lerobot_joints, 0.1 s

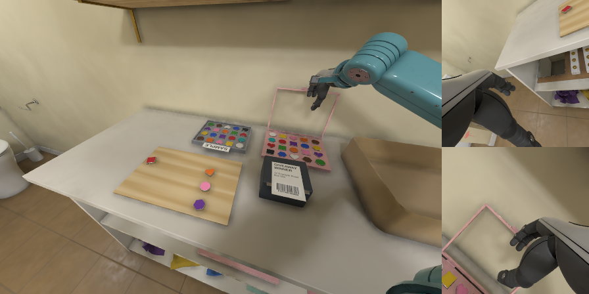R joints 110 87 -70 113 49 -82 59, 546 -534 194, 30 -21 -93, 74 -56 37, 50, tips 15 14 124, 24 79 125, 6 80 125. L joints 53 112 -30 141 81 -54 48, 418 363 84, 0 0 -100, -100 0 0, 96, tips 15 12 123, 21 -106 124, 4 -106 125. Torso joints 157. Base. Head -24 38. Camera 216 -35 380, 72 -32 -62, -41 -91 0
{"right_j1.pos": 109.8, "right_j2.pos": 86.9, "right_j3.pos": -69.6, "right_j4.pos": 112.7, "right_j5.pos": 48.7, "right_j6.pos": -81.6, "right_j7.pos": 58.5, "right_grip.pos": 52, "right_thumb_x.pos": 14.9, "right_thumb_y.pos": 14.4, "right_thumb_z.pos": 124.4, "right_index_x.pos": 23.7, "right_index_y.pos": 79.1, "right_index_z.pos": 125.3, "right_middle_x.pos": 6.5, "right_middle_y.pos": 79.6, "right_middle_z.pos": 125.2, "left_j1.pos": 53.4, "left_j2.pos": 112.4, "left_j3.pos": -30.3, "left_j4.pos": 141.3, "left_j5.pos": 81.3, "left_j6.pos": -54.1, "left_j7.pos": 48.0, "left_grip.pos": 100, "left_thumb_x.pos": 15.1, "left_thumb_y.pos": 11.9, "left_thumb_z.pos": 123.1, "left_index_x.pos": 21.2, "left_index_y.pos": -105.6, "left_index_z.pos": 124.3, "left_middle_x.pos": 4.1, "left_middle_y.pos": -106.2, "left_middle_z.pos": 125.3, "t1.pos": 157.1, "forward.pos": 0.0, "left.pos": 0.0, "turn_left.pos": 0.0, "pan.pos": -24.1, "tilt.pos": 38.1}

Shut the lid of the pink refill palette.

{"right_j1.pos": 108.9, "right_j2.pos": 83.8, "right_j3.pos": -68.9, "right_j4.pos": 105.6, "right_j5.pos": 43.3, "right_j6.pos": -73.9, "right_j7.pos": 55.6, "right_grip.pos": 52, "right_thumb_x.pos": 15.1, "right_thumb_y.pos": 14.1, "right_thumb_z.pos": 124.4, "right_index_x.pos": 23.6, "right_index_y.pos": 79.2, "right_index_z.pos": 125.3, "right_middle_x.pos": 6.4, "right_middle_y.pos": 79.7, "right_middle_z.pos": 125.2, "left_j1.pos": 53.4, "left_j2.pos": 112.4, "left_j3.pos": -30.3, "left_j4.pos": 141.3, "left_j5.pos": 81.4, "left_j6.pos": -54.1, "left_j7.pos": 48.0, "left_grip.pos": 100, "left_thumb_x.pos": 15.1, "left_thumb_y.pos": 11.9, "left_thumb_z.pos": 123.1, "left_index_x.pos": 21.2, "left_index_y.pos": -105.6, "left_index_z.pos": 124.3, "left_middle_x.pos": 4.1, "left_middle_y.pos": -106.2, "left_middle_z.pos": 125.3, "t1.pos": 157.0, "forward.pos": 0.0, "left.pos": 0.1, "turn_left.pos": 0.0, "pan.pos": -23.9, "tilt.pos": 38.0}
